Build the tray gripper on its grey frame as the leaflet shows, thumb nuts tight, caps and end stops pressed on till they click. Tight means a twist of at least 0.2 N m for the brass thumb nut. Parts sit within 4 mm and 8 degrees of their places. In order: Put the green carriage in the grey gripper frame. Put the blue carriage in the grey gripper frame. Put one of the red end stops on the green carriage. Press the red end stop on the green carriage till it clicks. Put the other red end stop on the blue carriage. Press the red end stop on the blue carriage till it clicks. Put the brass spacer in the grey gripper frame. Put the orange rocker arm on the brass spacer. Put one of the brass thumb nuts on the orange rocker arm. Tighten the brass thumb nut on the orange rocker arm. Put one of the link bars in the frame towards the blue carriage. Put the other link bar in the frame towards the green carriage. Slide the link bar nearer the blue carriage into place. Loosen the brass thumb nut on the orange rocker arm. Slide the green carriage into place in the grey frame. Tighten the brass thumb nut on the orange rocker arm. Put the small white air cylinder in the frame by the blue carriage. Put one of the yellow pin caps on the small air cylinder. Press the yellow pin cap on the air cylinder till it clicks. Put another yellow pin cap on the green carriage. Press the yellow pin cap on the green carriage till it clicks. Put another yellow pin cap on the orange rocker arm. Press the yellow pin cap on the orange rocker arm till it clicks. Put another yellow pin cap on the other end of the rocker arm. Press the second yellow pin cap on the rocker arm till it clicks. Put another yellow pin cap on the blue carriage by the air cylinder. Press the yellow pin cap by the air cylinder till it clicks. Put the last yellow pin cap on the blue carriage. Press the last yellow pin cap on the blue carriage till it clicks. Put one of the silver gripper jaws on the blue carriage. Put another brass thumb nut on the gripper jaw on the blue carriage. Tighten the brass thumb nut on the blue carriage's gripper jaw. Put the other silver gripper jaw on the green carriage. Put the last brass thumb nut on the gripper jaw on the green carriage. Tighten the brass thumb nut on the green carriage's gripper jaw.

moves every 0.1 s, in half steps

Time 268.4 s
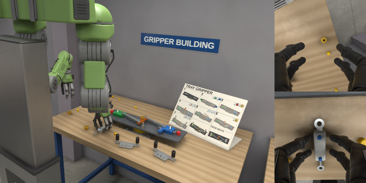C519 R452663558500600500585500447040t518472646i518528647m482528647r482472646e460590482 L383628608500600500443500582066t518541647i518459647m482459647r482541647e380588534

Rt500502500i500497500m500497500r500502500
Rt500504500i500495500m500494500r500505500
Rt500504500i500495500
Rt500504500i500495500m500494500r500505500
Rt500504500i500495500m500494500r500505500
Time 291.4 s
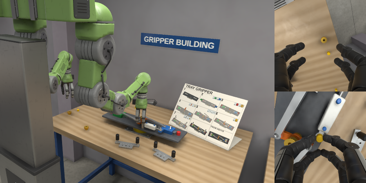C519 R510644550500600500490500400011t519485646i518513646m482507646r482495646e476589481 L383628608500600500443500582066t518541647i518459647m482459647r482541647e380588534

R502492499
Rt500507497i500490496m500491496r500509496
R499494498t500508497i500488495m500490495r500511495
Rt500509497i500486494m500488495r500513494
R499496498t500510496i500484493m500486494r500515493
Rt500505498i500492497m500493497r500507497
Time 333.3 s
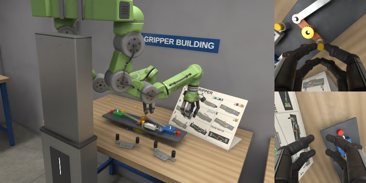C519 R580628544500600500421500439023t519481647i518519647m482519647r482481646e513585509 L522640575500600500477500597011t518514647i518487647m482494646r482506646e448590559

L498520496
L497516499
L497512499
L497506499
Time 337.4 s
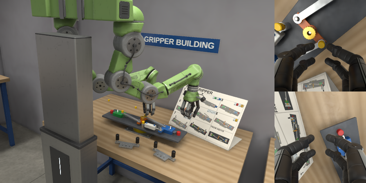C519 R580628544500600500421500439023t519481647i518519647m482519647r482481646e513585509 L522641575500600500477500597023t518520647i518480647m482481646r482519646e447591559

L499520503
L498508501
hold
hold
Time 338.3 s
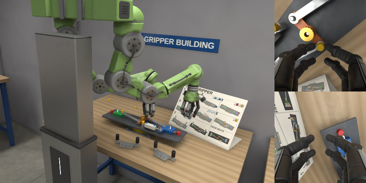C519 R580628544500600500421500439023t519481647i518519647m482519647r482481646e513585509 L522644575500600500476500597017t518517646i518483647m482484646r482516646e447592559

Lt500496500i500505500m500504500r500496500
Lt500496500i500505500m500504500r500496500
Lt501500500i500501499m500504500r500496500
Li500500499m500504500r500496500
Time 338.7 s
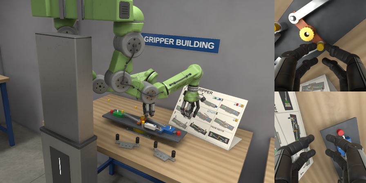C519 R580628544500600500421500439023t519481647i518519647m482519647r482481646e513585509 L522644575500600500476500597014t518515647i518485647m482488646r482511646e447592559

Lm500504500r500496500
Lm500504500r500496500
Lm500504500r500496500
Lm500504500r500495500
Lt499497499i500504499m500503499r500497499
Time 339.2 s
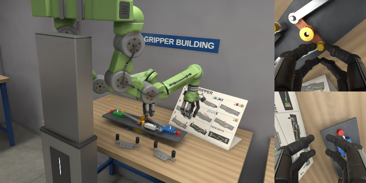C519 R580628544500600500421500439023t519481647i518519647m482519647r482481646e513585509 L522644575500600500476500597012t518514646i518486646m482494646r482506646e447592559

Lt499492497i500511496m500509495r500491495
Lt500488495i500518492m500516491r500485491
L497496499t500488495i500518492m500516491r500484491
L497492499t500488495m500516492
L498490501
hold
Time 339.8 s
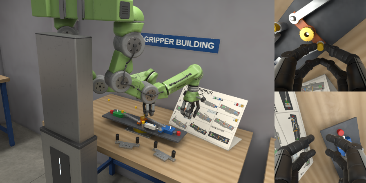C519 R580628544500600500421500439023t519481647i518519647m482519647r482481646e513585509 L522644575500600500476500597010t518513646i518487646m482494645r482505645e447592559

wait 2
Lt500494498i500509497m500508497r500492497
Lt500500499i500501500m500501500r500499500
Lt500501500i500499500m500499500r500501500
Lt500502500i500499500m500499500r500501500
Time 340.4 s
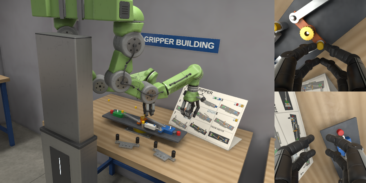C519 R580628544500600500421500439023t519481647i518519647m482519647r482481646e513585509 L522643575500600500476500597013t518514646i518485647m482493646r482507646e447592559

Lt500502500i500498499m500498499r500502499
Lt500503500i500497499m500498499r500502499
Lt500505500i500495500m500490500r500510500
Lt500503500i500497500m500490501r500510501
Lr500509501
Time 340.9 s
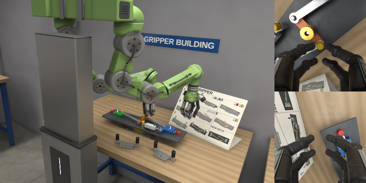C519 R580628544500600500421500439023t519481647i518519647m482519647r482481646e513585509 L522643575500600500476500597022t518519646i518481646m482485646r482514646e447592559

Lm500496501
hold
hold
L495476504500502500500t500503500i500497500m500496500r500504500
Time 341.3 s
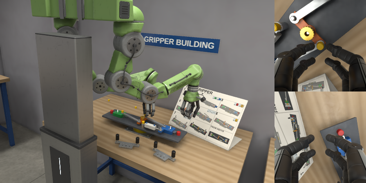C519 R580628544500600500421500439023t519481647i518519647m482519647r482481646e513585509 L522643575500600500477500597023t518519646i518481646m482482647r482519646e447592559

L493456514500508500500
L486454543500524500500
L478468572500542500500
L474482592500552500500
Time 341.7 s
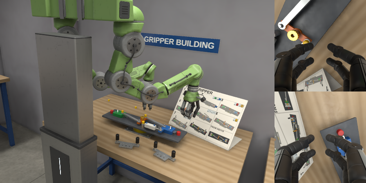C519 R580628544500600500421500439023t519481647i518519647m482519647r482481646e513585509 L519635586500600500499500600028t518522646i518478646m482478647r482522646e447588562

L471492597500554500500
L470498599500554500500
L470498599502556499500
R497498499 L470498598503556501500
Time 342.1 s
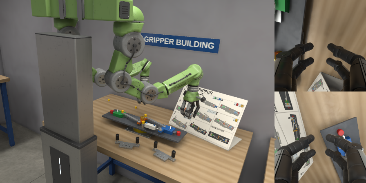C519 R580628544500600500421500439023t519481647i518519647m482519647r482481646e513585509 L513634608500600499539501592028t518522646i518478646m482478647r482522646e446585571

L470498599503554501500
L472498599502554499500
L472498599502556499500
L470500598502556499500
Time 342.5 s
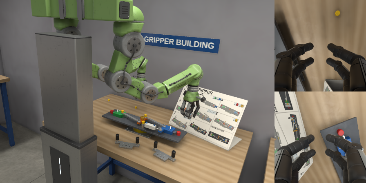C519 R580628544500600500421500439023t519481647i518519647m482519647r482481646e513585509 L508634630500600500573501569028t518522646i518478646m482478647r482522646e447580581

L471508595502554499500
L474530587502554499500
L477552575502554499500
L483570548502548499500
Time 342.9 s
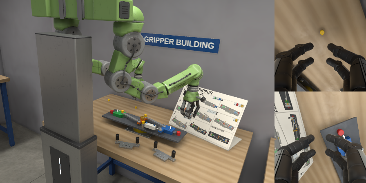C519 R580628544500600500421500439023t519481647i518519647m482519647r482481646e513585509 L503643648499600499594501535028t518522646i518478646m482478647r482522646e449576592

L491578525502538499500
L496568506503522497500
L497546499
L498524496
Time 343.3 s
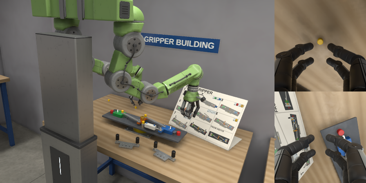C519 R580628544500600500421500439023t519481647i518519647m482519647r482481646e513585509 L502655650500600500598500521028t518522646i518478646m482478647r482522646e449578595

hold
hold
L497498499500500500500
hold
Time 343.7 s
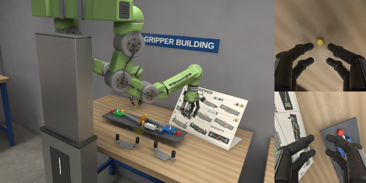C519 R580628544500600500421500439023t519481647i518519647m482519647r482481646e513585509 L502656650500600500598500522028t518522646i518478646m482478647r482522646e449578595

hold
hold
L497498497
L497510497
L497530497
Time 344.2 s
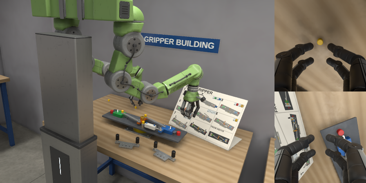C519 R580628544500600500421500439023t519481647i518519647m482519647r482481646e513585509 L502657650500600500598500522028t518522646i518478646m482478647r482522646e450578595

L497540497
L497532499
L497518499
hold
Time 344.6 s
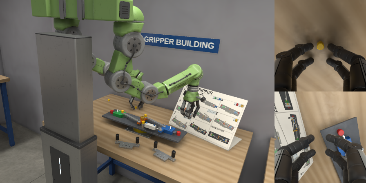C519 R580628544500600500421500439023t519481647i518519647m482519647r482481646e513585509 L502664649500600500598500522028t518522646i518478646m482478647r482522646e451578596

hold
hold
hold
hold
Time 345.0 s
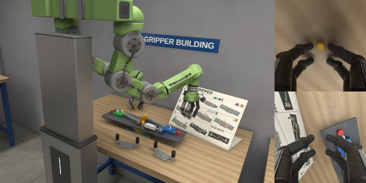C519 R580628544500600500421500439023t519481647i518519647m482519647r482481646e513585509 L502664649500600500598500522028t518522646i518478646m482478647r482522646e451579596

L499498498
hold
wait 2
Lt500496500i500505500m500505500r500496500
hold
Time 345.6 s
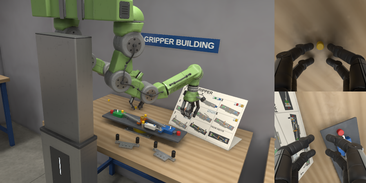C519 R580628544500600500421500439023t519481647i518519647m482519647r482481646e513585509 L502664649500600500598500522025t518520646i518480646m482480647r482521646e451578596

Lt500496500m500505500r500496500
Lt500496500i500505500m500505500r500496500
Lt500496500i500505500m500505500r500496500
Lt500496500m500505500r500496500
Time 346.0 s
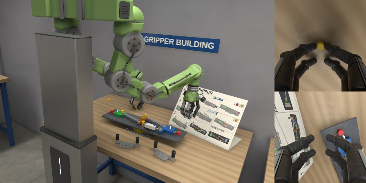C519 R580628544500600500421500439023t519481647i518519647m482519647r482481646e513585509 L502664649500600500598500522014t518515646i518485647m482486647r482516646e451578596

Lt500496500i500505500m500505500r500496500
Lt500501500i500500499m500505500r500496500
Li500500499m500505500r500496500
Lm500505500r500496500
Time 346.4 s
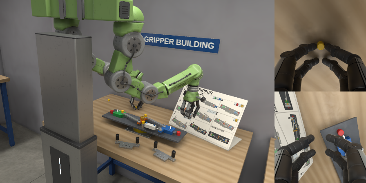C519 R580628544500600500421500439023t519481647i518519647m482519647r482481646e513585509 L502664649500600500598500522015t518516647i518485646m482491647r482512646e451578596

Lm500505500r500496500
Li500499500r500495500
Lr500495500
Lr500495500
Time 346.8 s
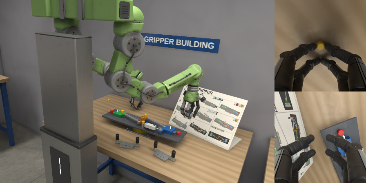C519 R580628544500600500421500439023t519481647i518519647m482519647r482481646e513585509 L502664649500600500598500522016t518516646i518484646m482494647r482508647e451578596

Lt500497499i500504499m500506497r500496498
Lt500498500i500501500m500502499r500497499
Lt500496500i500504500
Lt500499499i500502499m500504498r500495498
